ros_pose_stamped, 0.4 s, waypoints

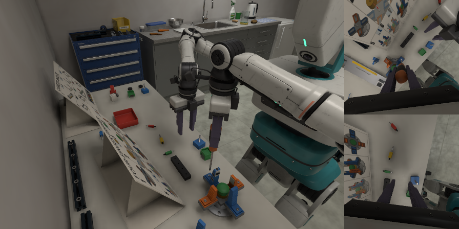R 371 -252 122, 1 -1 -100, -100 4 -1, 46. L 403 -51 238, 0 0 -100, -70 -71 0, 31. Base. Camera 726 263 636, -40 -71 -57, -86 50 -2
right_pose: {position: {x: 0.3710, y: -0.2524, z: 0.1218}, orientation: {x: 0.694, y: -0.720, z: 0.007, w: 0.003}}
right_gripper: {position: 0.0461}
left_pose: {position: {x: 0.4027, y: -0.0513, z: 0.2383}, orientation: {x: 0.926, y: -0.379, z: 0.001, w: 0.001}}
left_gripper: {position: 0.0305}
base: {forward: 0.0000, left: 0.0000, turn_left: 0.000}

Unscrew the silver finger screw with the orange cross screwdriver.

right_pose: {position: {x: 0.3709, y: -0.2524, z: 0.1220}, orientation: {x: 0.694, y: -0.720, z: 0.007, w: 0.002}}
left_pose: {position: {x: 0.4028, y: -0.0507, z: 0.2241}, orientation: {x: 0.926, y: -0.379, z: 0.001, w: 0.001}}
left_gripper: {position: 0.0000}
